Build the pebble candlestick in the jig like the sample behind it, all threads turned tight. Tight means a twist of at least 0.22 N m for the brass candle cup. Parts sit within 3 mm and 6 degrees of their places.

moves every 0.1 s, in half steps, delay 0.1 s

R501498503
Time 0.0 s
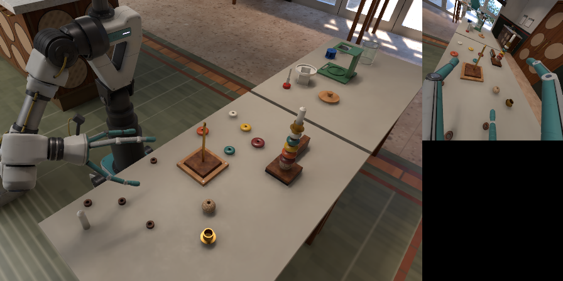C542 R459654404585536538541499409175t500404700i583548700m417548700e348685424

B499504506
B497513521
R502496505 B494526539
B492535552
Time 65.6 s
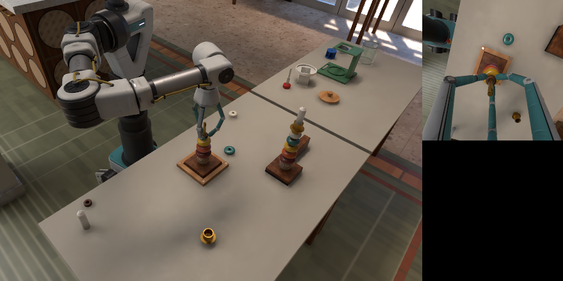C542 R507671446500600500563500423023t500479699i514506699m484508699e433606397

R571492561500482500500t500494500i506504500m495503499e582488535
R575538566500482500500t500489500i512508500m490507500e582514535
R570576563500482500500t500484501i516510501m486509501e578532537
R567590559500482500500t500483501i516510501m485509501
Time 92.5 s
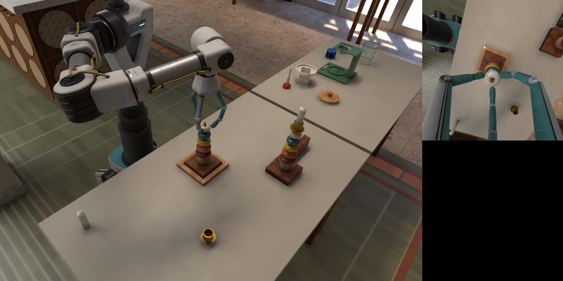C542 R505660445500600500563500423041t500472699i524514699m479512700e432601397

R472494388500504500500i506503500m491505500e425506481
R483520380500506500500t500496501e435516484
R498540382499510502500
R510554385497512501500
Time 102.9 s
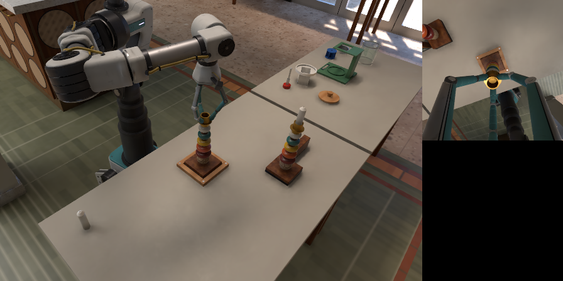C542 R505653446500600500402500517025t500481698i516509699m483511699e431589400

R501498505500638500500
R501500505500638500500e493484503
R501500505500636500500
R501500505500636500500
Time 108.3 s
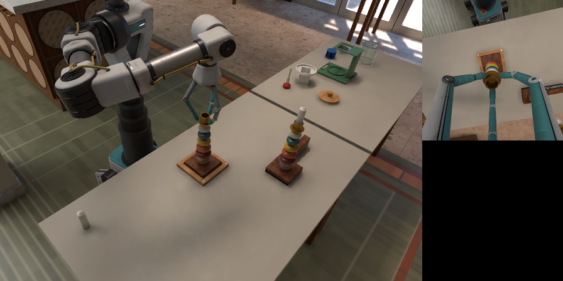C542 R506653447500600501599500512039t500474700i523513699m478513699e434599398

R497492501500506500500t500505500i496498500m504498500
R499496502500506500500t500501500i495497500m505497500
R501498503500508500500i495497500m506497500
Rm501499500
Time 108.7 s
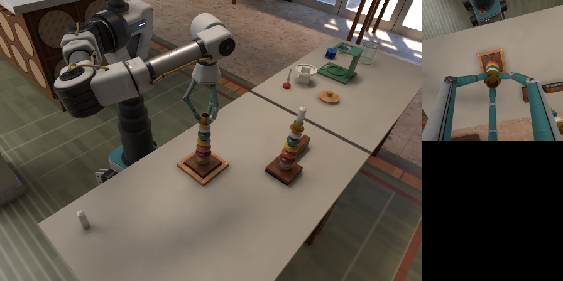C542 R505653446500600500600500509030t500479700i518511700m482511700e433599398

R499498502500506500500t500508498i493497497m507496497
R499498502500514500500t500515496i486493494m515491494
R499498502500550500500t500519494i479489491m522487491e496494500
R500498504500588500500
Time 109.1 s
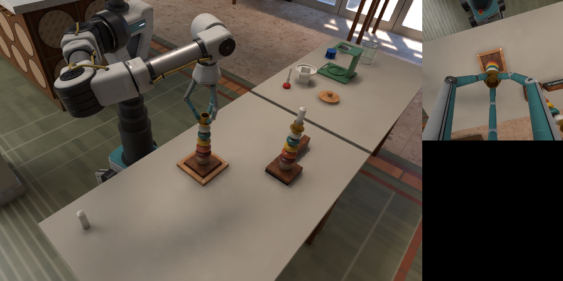C542 R505653446500600500600500505027t500480700i518509699m483510700e433599398

R500498504500618500500m520486491
R501498503500630500500i479489492e493486500
R501498503500634500500
R501496503500636500500
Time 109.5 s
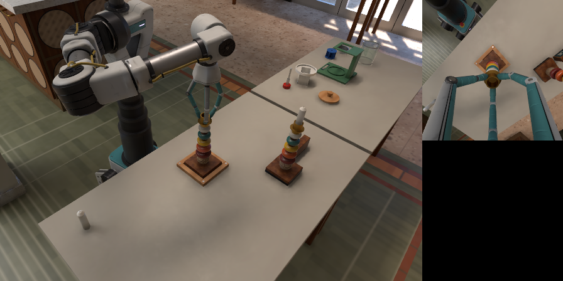C542 R505653446500600500586500449025t500481699i517509699m484510699e433597398

R501498503500636500500
R501498503500636500500
R501496503500634500500e495486501
R501496503500634500500
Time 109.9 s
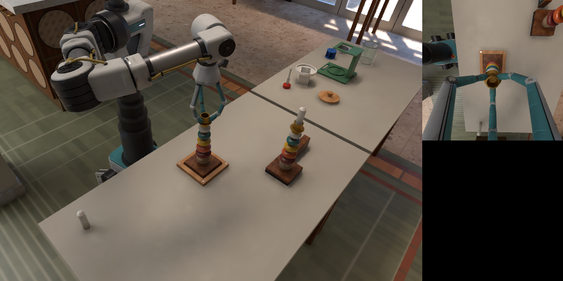C542 R505653446500600500524500403025t500481699i517509699m484510699e432595399

R499498502500634500500
R500498504500636500500
R500498504500636500500e493488500
R500498504500636500500
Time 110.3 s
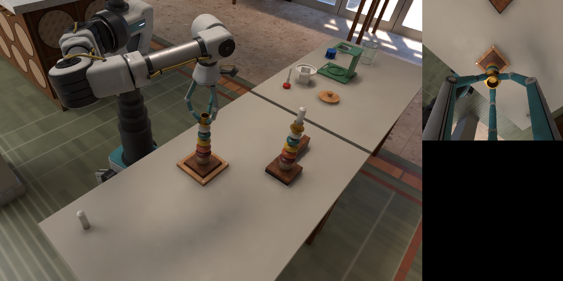C542 R505653446500600500448500415025t500481699i517510699m483510699e432593399

R499496502500634500500
R499498502500634500500
R501498503500634500500e495484501
R500498504499636502500
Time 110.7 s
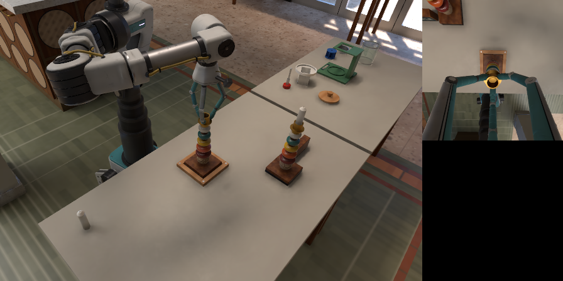C542 R505653446500600501403500477025t500481699i517510699m484510699e431590399

R500496504499636502500
R500498504500634500500
R499496502500634500500e490486501
R499496502498634499500t500516495i479489492m519485492
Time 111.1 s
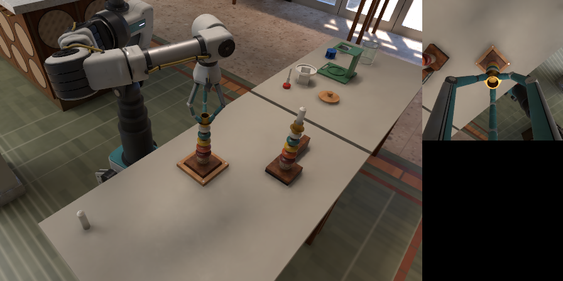C542 R505653446500600500415500553025t500481699i517510699m484510699e431587400

R501498503500636500500
R500498504500636500500e492484502
R501498503500636500500
R501496503500634500500
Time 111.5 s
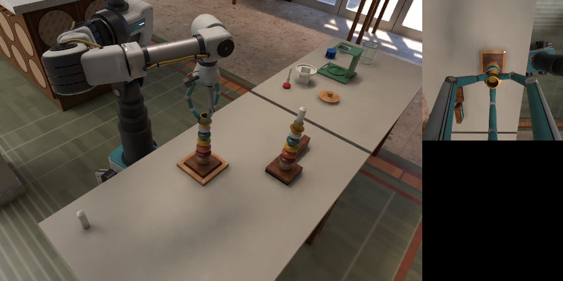C542 R505653446500600500478500597025t500481699i517510699m484510699e430585400

R501498503500634500500
R501496503500628500500e494480506
R501498503500592500500
hold
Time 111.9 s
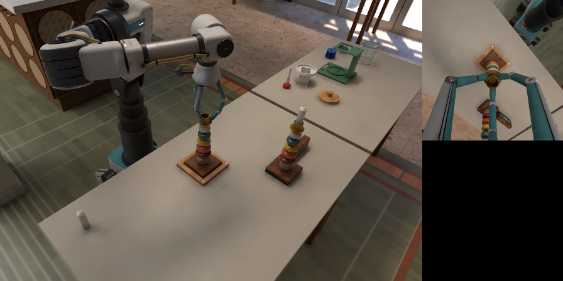C542 R505653446500600500553500585025t500481699i517510699m484510699e429581401

R501496503500516500500
hold
hold
hold
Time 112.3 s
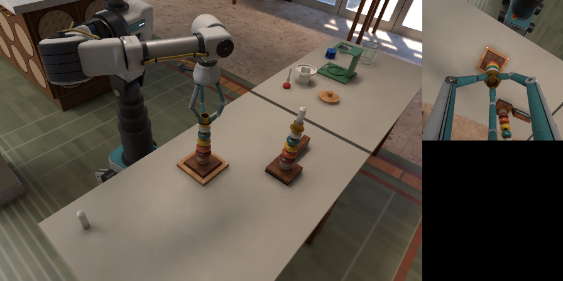C542 R505653446500600500570500572025t500481699i517509699m484509699e429580402

R499498502500494500500t500508497i489495496m510493496
R499498502500482500500t500499500i500500501m501500500
R499498502500444500500i501500500m499500500
R501496503500406500500t500499500i502500500m499501500
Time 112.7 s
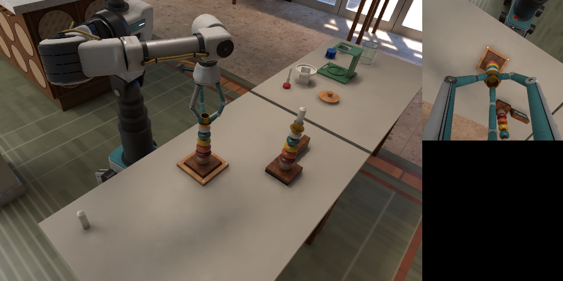C542 R505653446500600500565500576028t500479699i518511700m483510700e429580402

R500498504500378500500t500498500i502500499m499501500
R498498503498370499500t500497500i502501500m498502500
R498498503498366499500t500496500i503501500m497502500e500522493
R498498503498366499500m497502500
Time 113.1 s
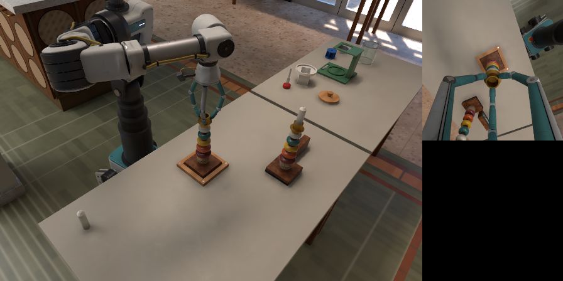C542 R506653446500600500503500600033t500477699i520511699m481511700e430583401

R498498503500364500500i502501500
R500498504500366500500m499501500e500518496
R501498503500366500500
R499498502500366500500
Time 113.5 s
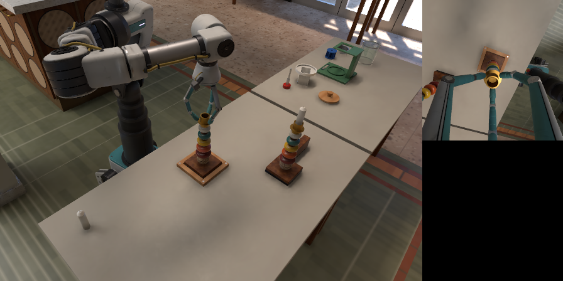C542 R505653446500600500431500573038t500474699i522512700m478513700e430587400

R499498502500364500500e500516496
R499498502500364500500
R500498504498364499500
R500498504498366499500
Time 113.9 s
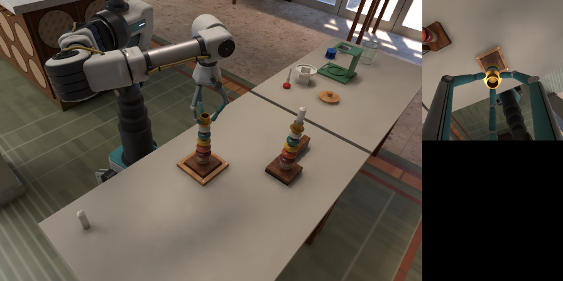C542 R505653446500600500400500502039t500474699i523513700m478513700e431589399

R500498504500366500500
R499498502500366500500e496514495
R499498502500366500500
R499496502500366500500
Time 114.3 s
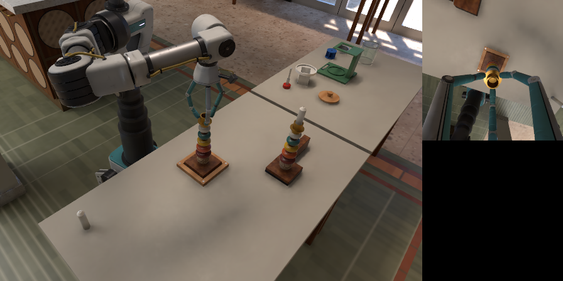C542 R506653446500600500428500431039t500474699i523513700m478513700e432592399

R498496503500364500500
R500498504500364500500
R501498503500364500500e499512497
R500498504500366500500
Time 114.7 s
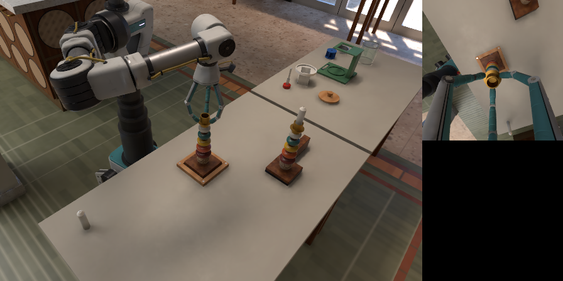C542 R505653446500600500499500400039t500474699i523513700m478513700e432594399

R499498502500366500500
R498498503500366500500
R499498502500366500500
R500498504500364500500e498514496
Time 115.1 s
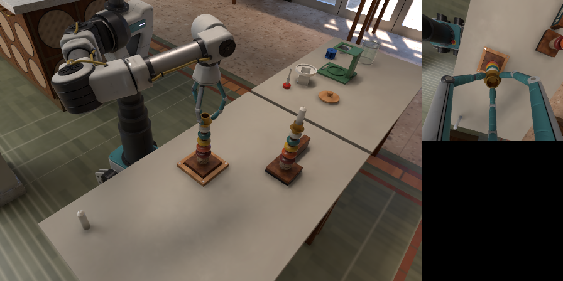C542 R505653446500600500570500429039t500474699i523513700m478513700e433596398

R500498504500364500500
R501498503500372500500
R499496502500410500500
R501498503500452500500
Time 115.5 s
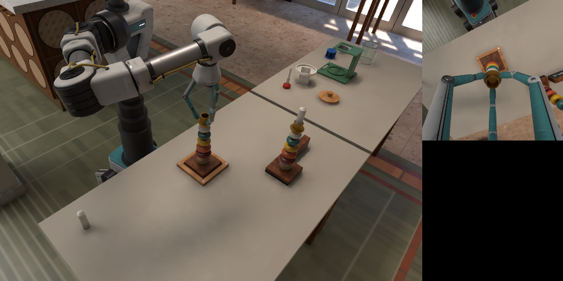C542 R505653446500600500600500497039t500474699i523513700m478513700e433598398

hold
hold
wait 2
R498496503498502499500t500504500i495498500m505497500
R498496503498504499500
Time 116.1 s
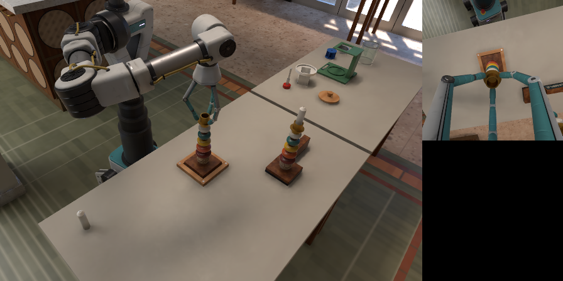C542 R506653446500600500599500510039t500474699i523513700m478513700e434599398

R498496503500506500500t500504500i495498500m505497500
R500498504500506500500t500504500i496497500m505497500
R501498503500506500500t500504500i499499499m501499499
R501498503500506500500t500502499i496498498m505497498
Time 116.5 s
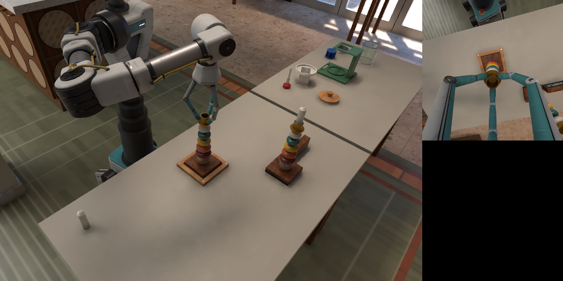C542 R505653446500600500600500508030t500478699i518511700m482511700e433599398

R498498503500506500500t500508497i488494496m512493495
R498498503500514500500t500511496i484491495m517490494
R498498503500548500500i485492495m516491495e496494500
R500496504500588500500
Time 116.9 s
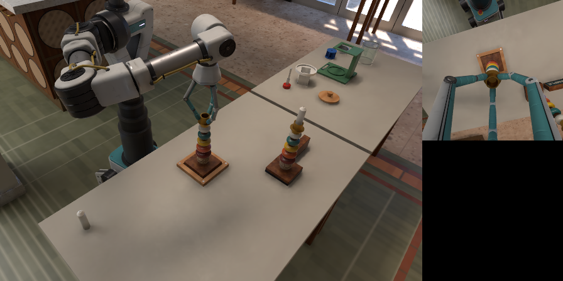C542 R505653446500600500600500503027t500480699i517510699m483510699e433599398

R500498504500620500500m514490495
R500496504500632500500i485493495e493486500
R500498504500634500500t500511497i484493495m515489494
R500498504500634500500t500510497i485493495
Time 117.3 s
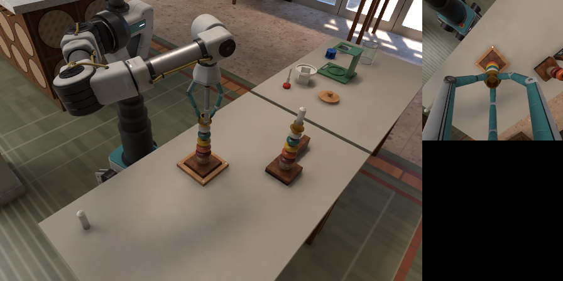C542 R505653446500600500585500447026t500480698i517509699m483511699e433597398

R500498504500634500500
R500498504500634500500t500510497i484492495m516489494
R500496504500636500500t500512497i482491494m518488493e491488499
R500496504500636500500t500514496i480490493m520486492
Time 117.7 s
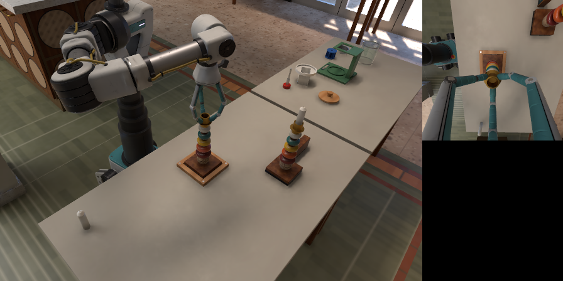C542 R505653446500600500523500403026t500480698i517510699m483510699e432595399

R501498503500636500500i479489492m521485491
R501498503500634500500t500512497i482491494m517487493e493488500
R501498503500634500500t500510497i484492494m515488494
R500496504500634500500t500512497i482491494m518487493
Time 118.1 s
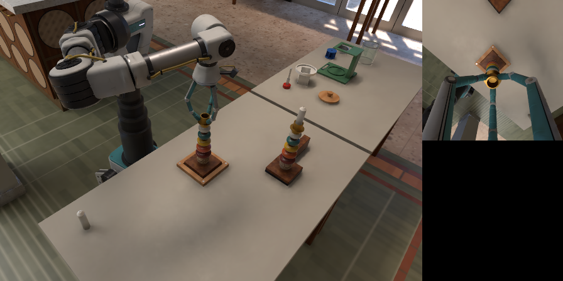C542 R505653446500600500447500415026t500481698i517510699m483510699e432593399

R500498504500636500500t500513496i480490493m520486492
R500498504500636500500t500514495i478489492m521485491e493486500
R500498504500636500500
R501496503500634500500m520485492
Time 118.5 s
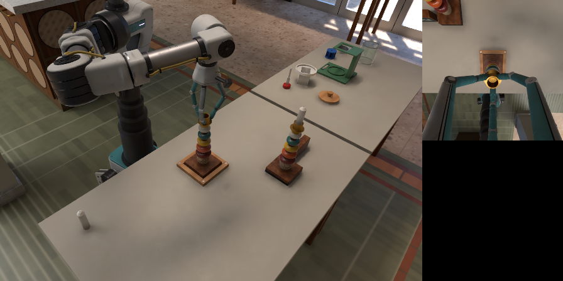C542 R505653446500600500402500478026t500481698i517510699m484510699e431590399

R501496503500634500500
R501496503500634500500e490484501
R500498504500634500500
R500498504499636502500t500509498i484494495m514489495
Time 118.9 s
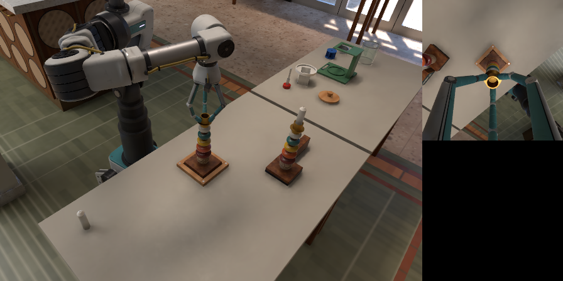C542 R505653446500600500416500554026t500481698i517510699m484510699e430588400

R500498504499636502500t500511497i482492494m516488494
R501496503500636500500t500510498i484494495m513489495e492486502
R499498502500634500500
R499498502500634500500t500511497i483494494m514489494
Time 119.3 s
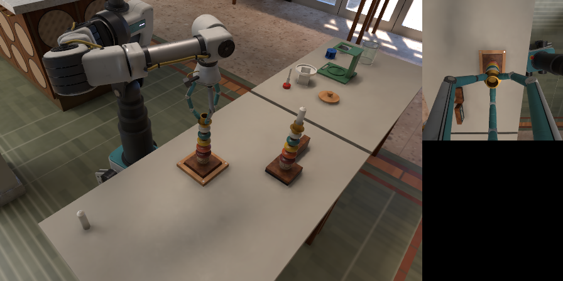C542 R505653446500600500479500598026t500480699i517510699m484510699e430585400

R501498503500634500500t500510497i484494495m514490495e491480504
R501498503500628500500
R499498502500592500500
hold
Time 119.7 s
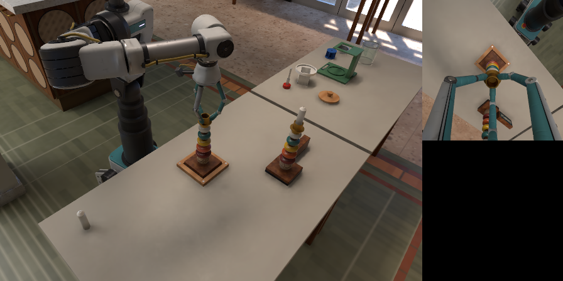C542 R505653446500600500554500584026t500480699i517510699m483510700e429581401

hold
hold
hold
R500498504500494500500t500507498i488495496m511492496
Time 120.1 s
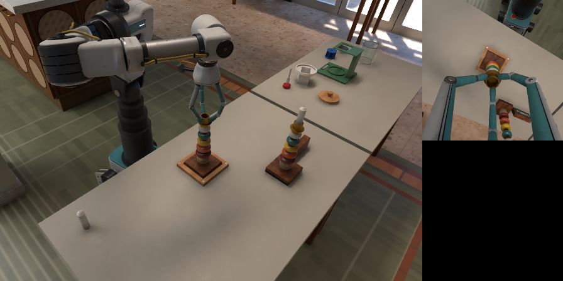C542 R505653446500600500570500571026t500480699i517510699m483510700e429580401

R500498504500482500500t500502499i496498499m504497499
R500498504498446499500t500499500i501500500m499500500
R499498502498408499500t500499500i501501500m499501500
R499498502498380499500t500499500i502501500m499502500
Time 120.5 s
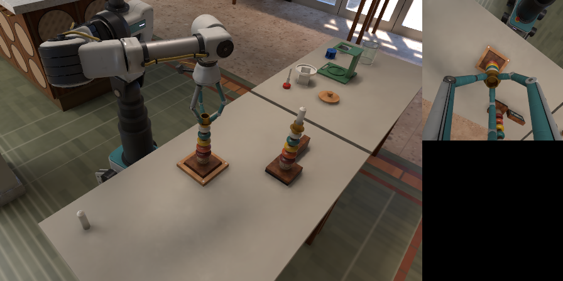C542 R506653446500600500557500582029t500478699i517511699m481510700e429581401

R499498502499368502500t500498500i502501500m499502500e501518494
R501496503499366502500t500497500i503501500m498502500
R500496504500364500500t500499500m498501500
R500498504500364500500t500499500i502501500m497501500
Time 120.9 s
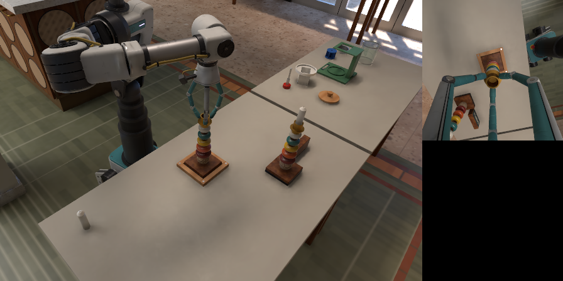C542 R506653446500600500485500599035t500476699i520512699m480512700e430584401

R498500503500364500500e500518496
R499498502500366500500i501500500
R500496504500366500500t500499501i501500500
R498498503500366500500
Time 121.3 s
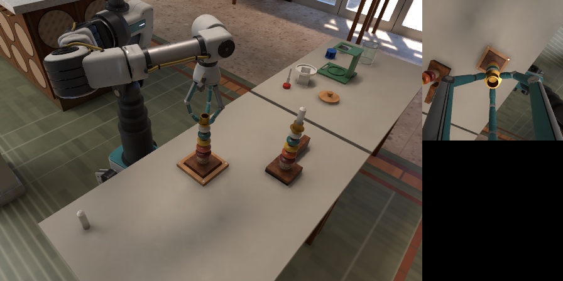C542 R506653446500600500419500558038t500475699i522513699m478513700e430587400

R499498502500364500500
R499498502500364500500e500518496
R499498502500366500500
R500498504501366498500
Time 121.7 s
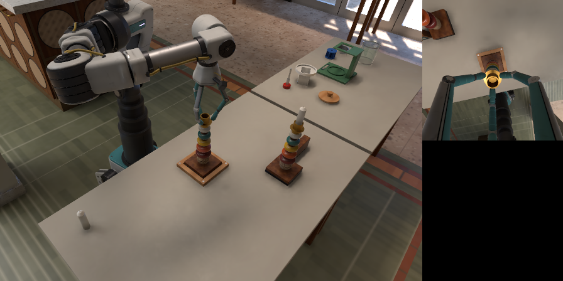C542 R505653446499600500401499483039t500474700i522513699m477513700e431590399

R500498504501366498500e498514496
R501498503501364498500
R499496502498364499500
R498498503498364499500
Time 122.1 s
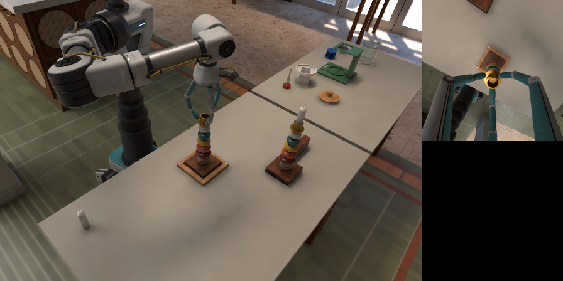C542 R506653446500600500442500418039t500474700i522513699m477513700e432592399

R498498503500366500500
R501498503500366500500e499512497
R501498503500366500500
R501498503500364500500
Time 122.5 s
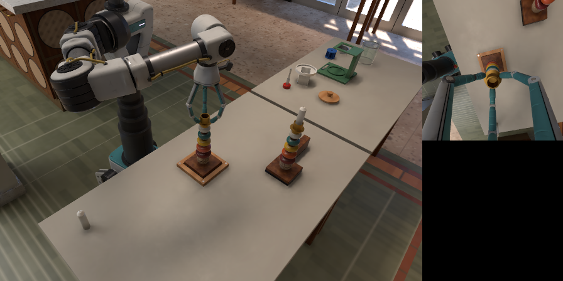C542 R505653446500600500517500402039t500474700i522513699m477513700e432595399

R498498503500364500500
R498498503500364500500
R498498503500366500500e501512498
R501496503500366500500
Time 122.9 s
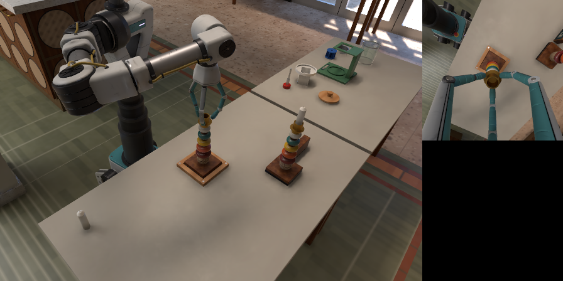C542 R505653446500600500583500444039t500474700i522513699m477513700e433597398

R501496503498372499500
R501496503500408500500
hold
R498500503500484500500
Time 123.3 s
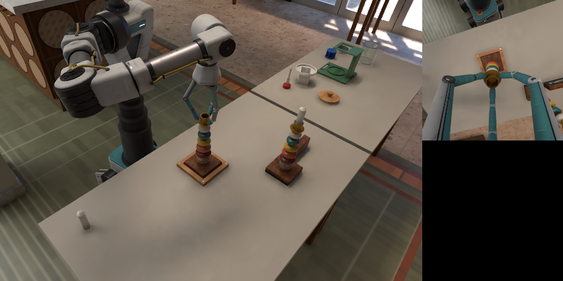C542 R506653446500600500600500507039t500474700i522513699m477513700e433599398

hold
hold
hold
R501498503500504500500t500506500i496498500m505497500
hold
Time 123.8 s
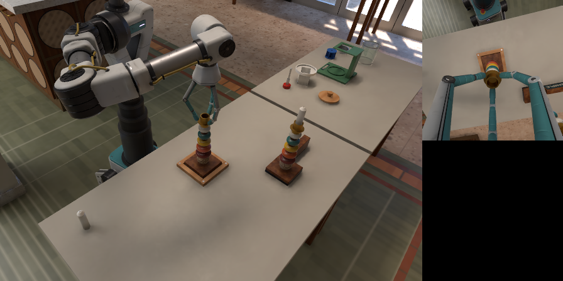C542 R505653446500600500599500510039t500474700i522513699m477513700e433599398

R500498504500506500500t500506500i496498500m505497500
R500498504500506500500t500501499i496498500m505497499
R500498504500508500500i496497500m501499499
Ri499500500
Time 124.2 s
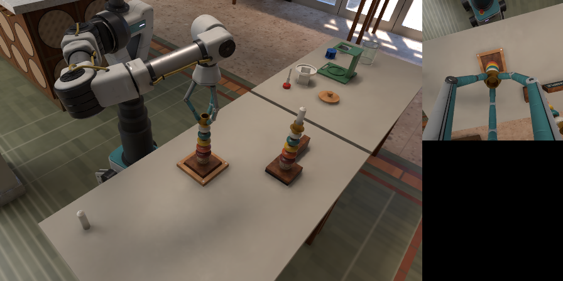C542 R505653446500600500600500507029t500479700i518511700m482510700e433599398

R498496503500506500500t500509498i493496497m509495497
R499496502498514499500t500514497i487493495m516491495
R499496502498548499500t500514496i486492495m517490494e493488500
R501498503500588500500i485492495
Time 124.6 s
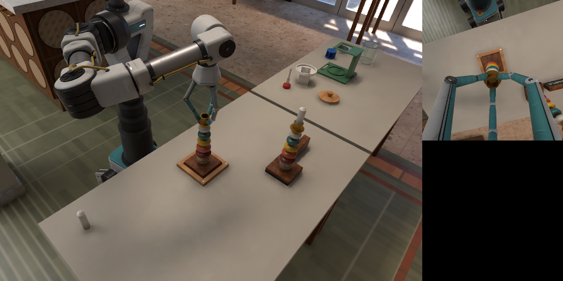C542 R505653446500600500600500503027t500480699i517510699m483511700e433599398

R500496504500620500500i485493495m514489495
R500498504500632500500
R501496503500634500500
R501496503500634500500e491486499
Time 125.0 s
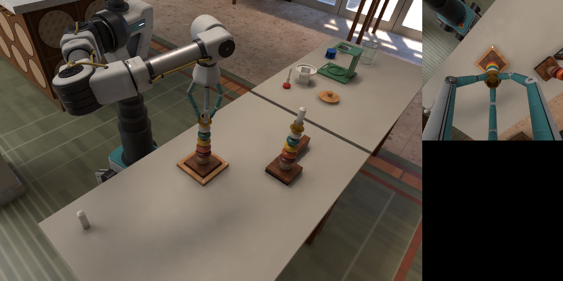C542 R505653446500600500585500447026t500481699i517510699m483510700e433597398

R501496503500634500500
R501498503500636500500
R498498503500636500500
R499498502500636500500
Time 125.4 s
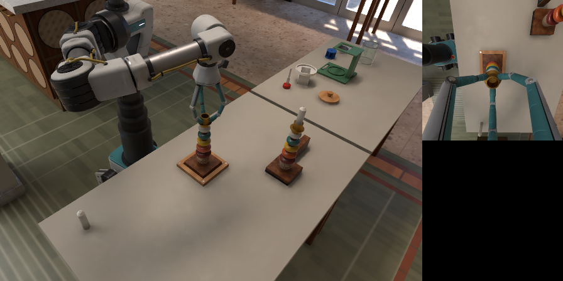C542 R506653446500600500522500402026t500481699i517510699m483510700e432595399

R498496503500634500500e491488499
R498498503500634500500
R498496503500634500500
R498498503500634500500e493488500
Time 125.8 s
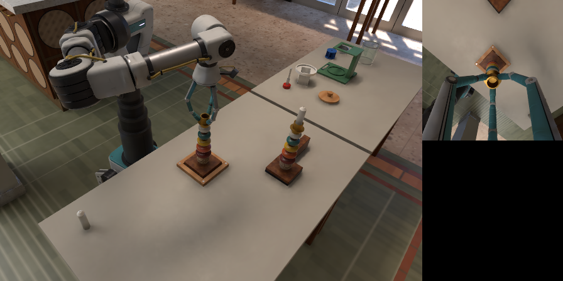C542 R506654446500600500446500416026t500481699i517510699m483510700e432593399

R500498504500636500500
R500496504500636500500
R500496504500636500500e495486501
R500498504500634500500i483492494m516487494
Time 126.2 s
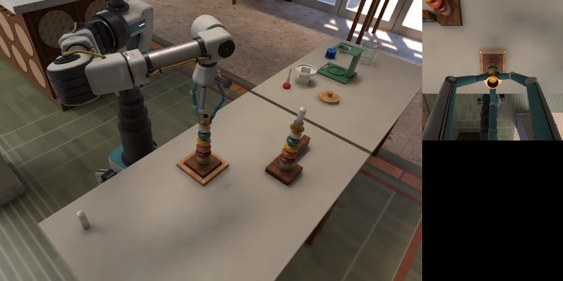C542 R505654446500600500402500479026t500481699i517510699m483510700e431591399

R500498504500634500500t500514496i481491493m518486493
R500498504500634500500t500511497i484493495m514488494
R500496504500634500500t500512497i483492494m515488494e492484502
R500496504500636500500t500514496i481491493m517487493
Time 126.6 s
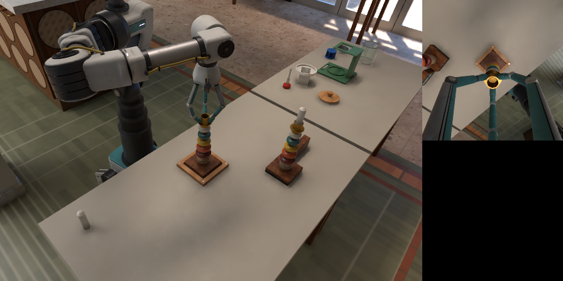C542 R505654446500600500416500554026t500481699i517510699m483510700e430588399

R500496504500636500500t500516495i479490492m519486492
R501498503500636500500t500514496i481492493m517487493
R501498503500634500500t500513496i484493494m515489494e493484503
R501496503500634500500t500514496i482491494m517487493
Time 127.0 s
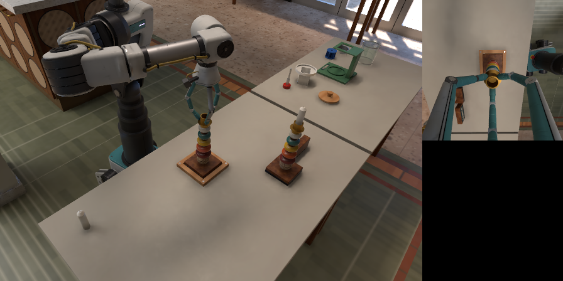C542 R505654446500600500479500598026t500481699i517510699m483509700e430585400

R501496503500634500500t500512497i485493495m514489494
R501496503500628500500e492480505
R501498503500592500500t500513496i484493494m515489494
Rt500512496m514489494
